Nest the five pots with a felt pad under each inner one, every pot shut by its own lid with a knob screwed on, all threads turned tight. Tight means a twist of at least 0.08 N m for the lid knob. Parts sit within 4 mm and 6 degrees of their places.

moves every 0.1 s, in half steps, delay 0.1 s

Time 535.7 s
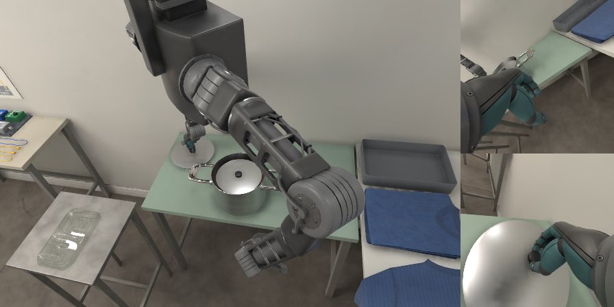C545 R420787544500600500467500594023t515527624i524565625m507565625r490542556e428657555 L505741358500600496476496403047t515484624i524422625m507422625r490459566e530611323

R502502501500632500500e562518470
R502502501500632500500e561524461
R500502500500632500500e561530448
R500502500500632500500e559536433
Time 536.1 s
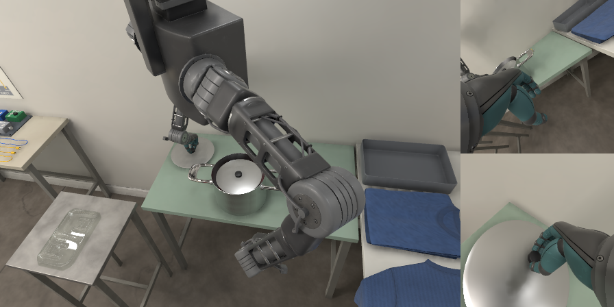C545 R420787544500600500544500590023t514527624i524565625m507565625r490542556e437659551 L505741358500600496476496403047t515484624i524422625m507422625r490459566e530611323

R500502500500626500500t503523493i498489497m499489496r500501500e551542420
R500502500500586500500t502509498i499496499m500495498e534532433
R502500501500538500500t500499500i500501500m500501500r500499500
Rt500497500i500503500m500503500r500499500e507506485
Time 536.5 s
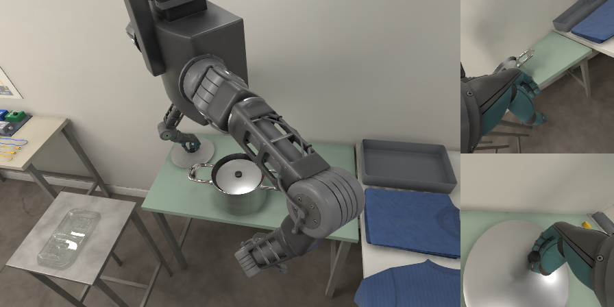C545 R420787544500600500592500539025t514526624i524566625m507566626r490543556e448666537 L505741358500600496476496403047t515484624i524422625m507422625r490459566e530611323

Rt500496500i500505500m500505500
Rt501493500i500509500m500509500r500499504
Ri500507500r500499505
Rt501496500i500504500m500504499r500498506
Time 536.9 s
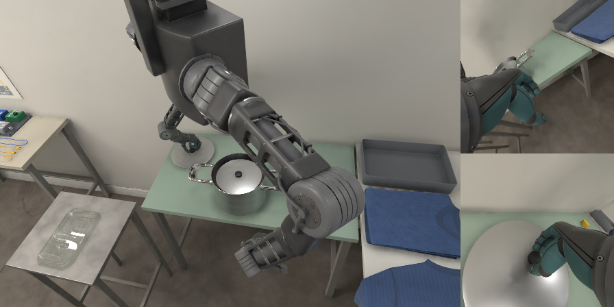C545 R420787544500600500592500539040t514519624i524574625m507574626r490541559e448666536 L505741358500600496476496403047t515484624i524422625m507422625r490459566e530611323

Rt501500500r500499506
Rt500501500r500500505
hold
hold
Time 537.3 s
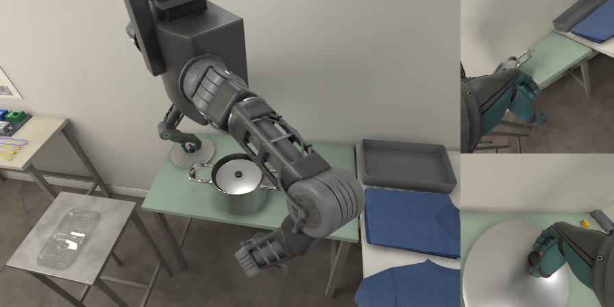C545 R420787544500600500592500539041t515519624i524575625m507575625r490540565e448666536 L505741358500600496476496403047t515484624i524422625m507422625r490459566e530611323

R500498500500496500500r500500501e507502492
R500498500500456500500e512494502
R502500501500408500500e525486506
R502500501500376500500e534478511
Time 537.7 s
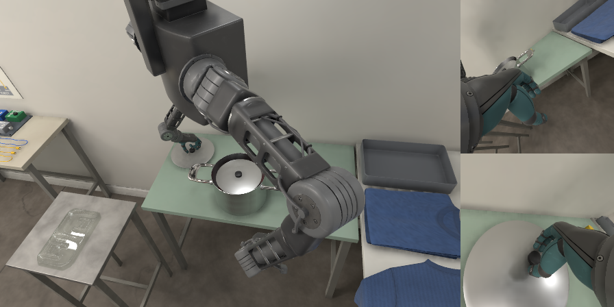C545 R420786544500600500577500564041t515519624i524575625m507575625r490540566e451665536 L505741358500600496476496403047t515484624i524422625m507422625r490459566e530611323

R502500501500370500500
R500500500500370500500
R499500504501370503500
R498498499499372502500
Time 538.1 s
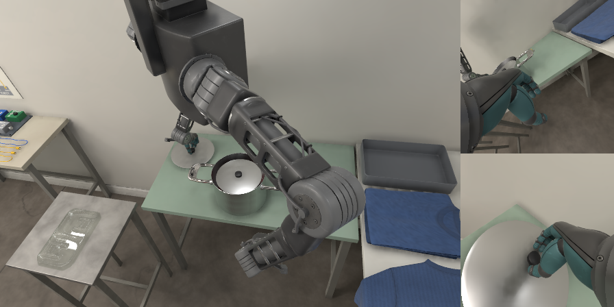C545 R420786545501600500498500600041t515519624i524575625m507575625r490540566e454659543 L505741358500600496476496403047t515484624i524422625m507422625r490459566e530611323

R501500498500372500500e478464556
R499500502500370500500
R499500502500370500500e449474553
R501500503498378499500e434480548
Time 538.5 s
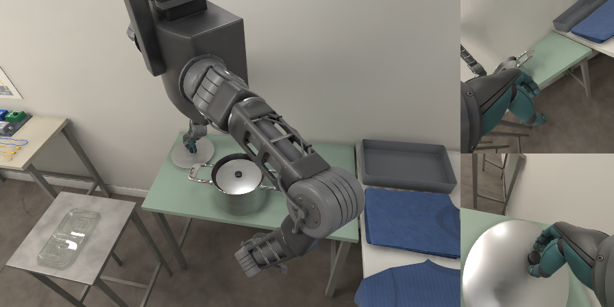C545 R420786544501600501420500561041t515519624i524575625m507575625r490540566e448653554 L505741358500600496476496403047t515484624i524422625m507422625r490459566e530611323

R497500501497384501500
R495500503497384501500
R496500501500378500500
R496500501500372500500
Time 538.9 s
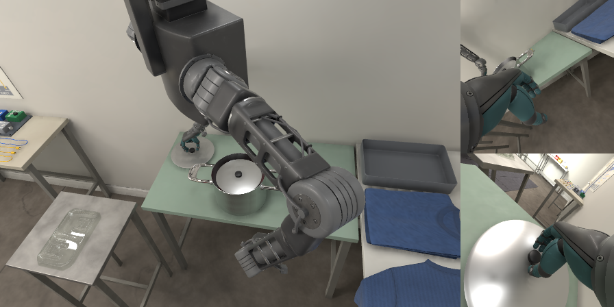C545 R420786544500600500402500483041t515519624i524575625m507575625r490540566e433651560 L505741358500600496476496403047t515484624i524422625m507422625r490459566e530611323

R494500500498370499500
R496500499498372499500
R494500498498372499500
R497500497498372499500
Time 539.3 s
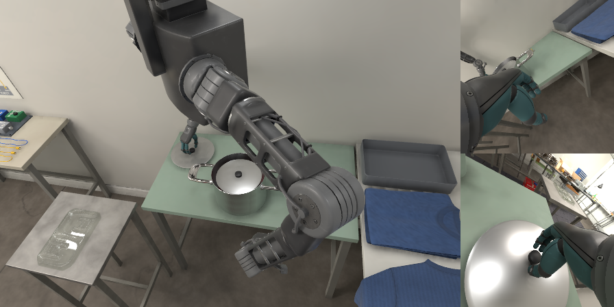C545 R420787544500600500452500412041t515519624i524575625m507575625r490540566e415651560 L505741358500600496476496403047t515484624i524422625m507422625r490459566e530611323

R494500498500370500500
R494500498500384500500
R495500496500404500500
R498500493499420497500
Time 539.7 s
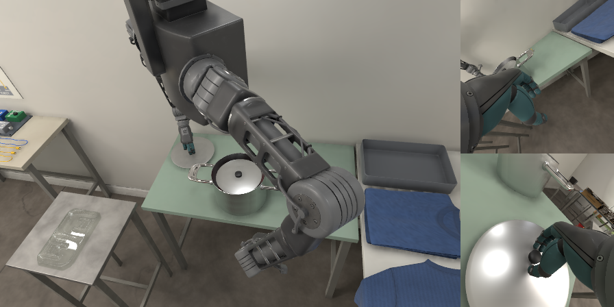C545 R420786544500600500530500404041t515519624i524575625m507575625r490540566e400651556 L505741358500600496476496403047t515484624i524422625m507422625r490459566e530611323

R498500493499426497500
R498502493499426497500
R499502496500426500500
R501500496500426500500
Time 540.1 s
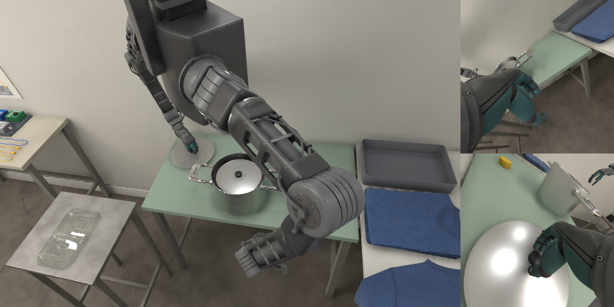C545 R420787544500600500573500432041t515519624i524575625m507575625r490540566e385651548 L505741358500600496476496403047t515484624i524422625m507422625r490459566e530611323

R501500498500446500500
R496500499501474498500
hold
hold
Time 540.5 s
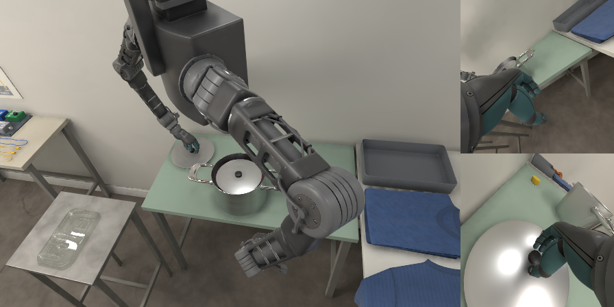C545 R420787544500600500588500452041t515519624i524575625m507575625r490540566e378652541 L505741358500600496476496403047t515484624i524422625m507422625r490459566e530611323

R501500498500500500500
hold
hold
R501500498
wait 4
R503500499t500512500i500488500m500489500
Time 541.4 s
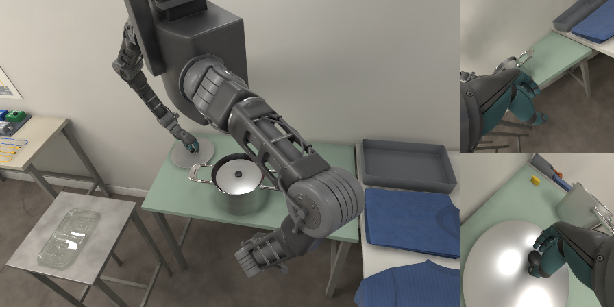C545 R420787543500600500588500452041t515519624i524575625m507575625r490540566e378652541 L505741358500600496476496403047t515484624i524422625m507422625r490459566e530611323

R503498499e496500494
Rt500512500i500488500m500489500e492502491
R501500498t501502499i499500500m500501500
Rt502513496i499496498m499498498r500500498
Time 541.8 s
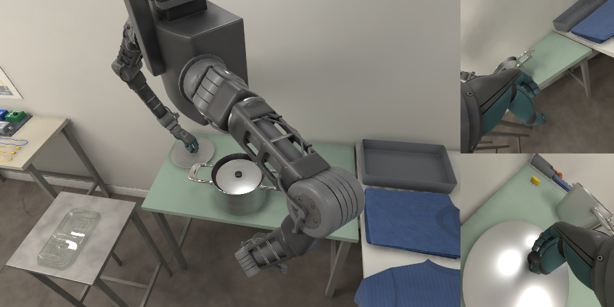C545 R420786543500600500588500452026t515525625i524566626m507566626r490540566e377652540 L505741358500600496476496403047t515484624i524422625m507422625r490459566e530611323

R500502500500508500500t503524492i498491496m499493496r500500497e501504496
R503502499500544500500t503528490i498488495m499489495e520506515
R503502499500586500500t503526491i498487496r500500497
R501500503500612500500t503527491i498485496m500487496r500500497
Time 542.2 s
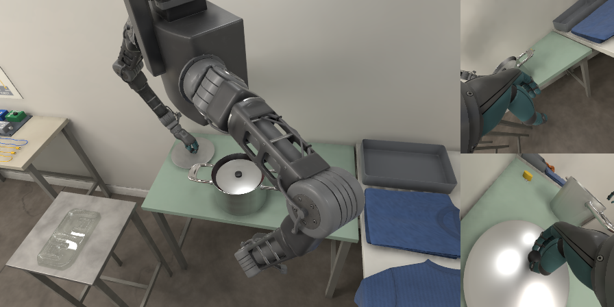C545 R420787543501600500571500429024t514528624i524566625m506567624r490540563e381653543 L505741358500600496476496403047t515484624i524422625m507422625r490459566e530611323

R499500504500620500500
R499500504500620500500r500500497
R497500503501622503500
R497500503501620503500
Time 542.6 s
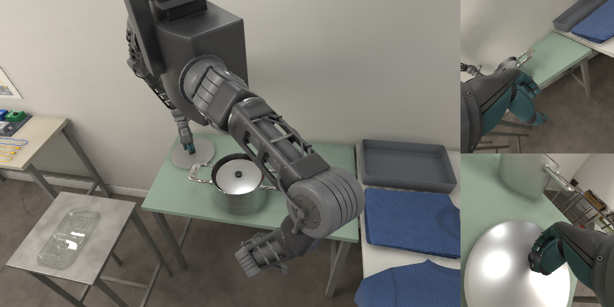C545 R420787543501600500496500400023t514528624i525566625m506567625r490540559e394655550 L505741358500600496476496403047t515484624i524422625m507422625r490459566e530611323

R499500504501618503500m499487495r500501498
R499500504499618502500e565502519
R499500504500620500500
R499500504500620500500r500501498
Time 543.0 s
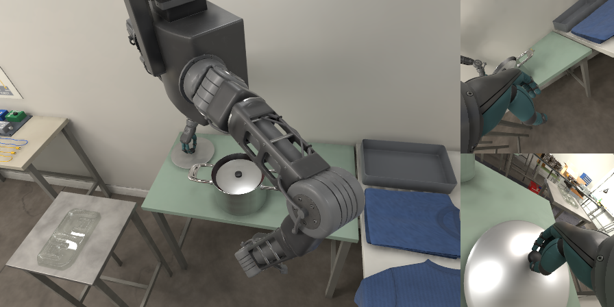C545 R420787544501600499424500435023t514528624i525566625m505566625r490541557e407655555 L505741358500600496476496403047t515484624i524422625m507422625r490459566e530611323

R499500502502620501500
R501500503502620501500
R501500503502620501500
R501500503500620500500
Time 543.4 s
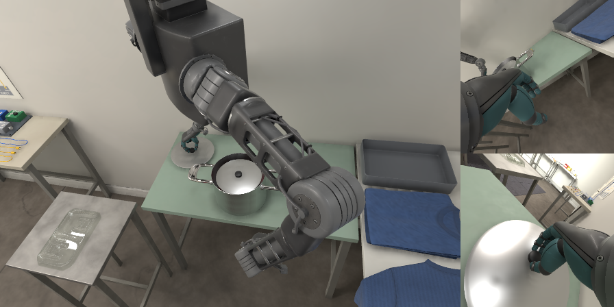C545 R420787544500600500401500513023t513528624i525566625m505566625r490542556e415656556 L505741358500600496476496403047t515484624i524422625m507422625r490459566e530611323

R502500501500620500500e540502500
R503500499501620498500t508527491r500501500e550500501
R504500499501618498500e558502497
R502500501500584500500t513527491
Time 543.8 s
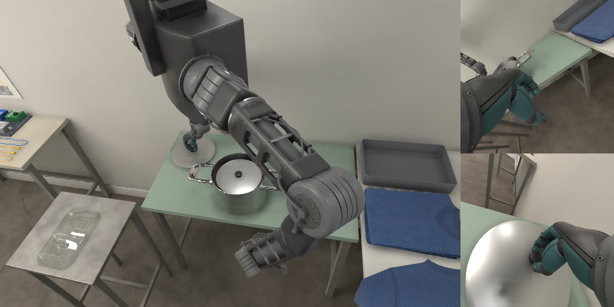C545 R420787544500600500442501582022t508528624i525563625m506567625r490543556e424656556 L505741358500600496476496403047t515484624i524422625m507422625r490459566e530611323

R500500500500540500500
Rt515527490m500486494
hold
R498500499t515527490
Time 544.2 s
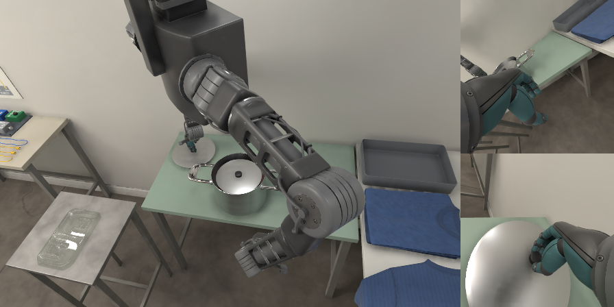C545 R421787544500600500457500590022t509528624i525563625m506567625r490543556e426656555 L505741358500600496476496403047t515484624i524422625m507422625r490459566e530611323

hold
hold
hold
Rt511522493i497489497m499489496
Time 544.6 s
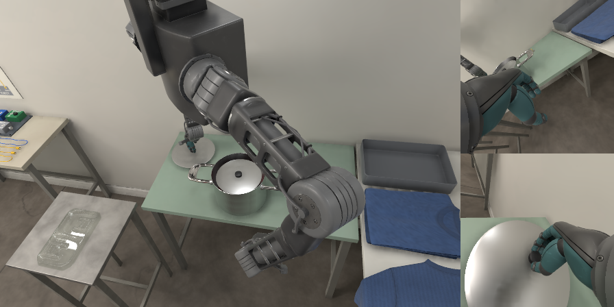C545 R420787544500600500457500590022t512528624i525564625m506566625r490543556e426656555 L505741358500600496476496403047t515484624i524422625m507422625r490459566e530611323

Rt504509498i499496499m500496499e509500499
Rt499499500i500501500m500501500
Rt499497500i500503500m500503500
Rt500496500i500505500m500505500
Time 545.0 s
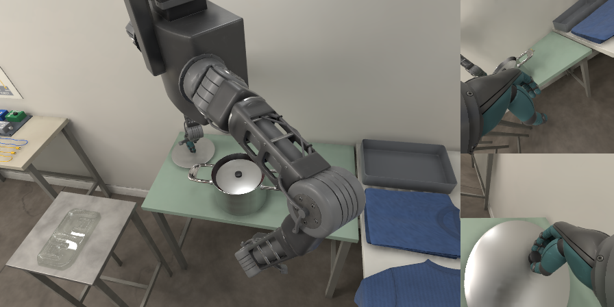C545 R420787544500600500457500590026t511525624i525566625m506568625r490543556e427656555 L505741358500600496476496403047t515484624i524422625m507422625r490459566e530611323

Rt502492500i499509500m500509500r500498504
Rt503494500m500505500r500497506
Rt503496500i499504500m500502500r500498508
Rt502500500
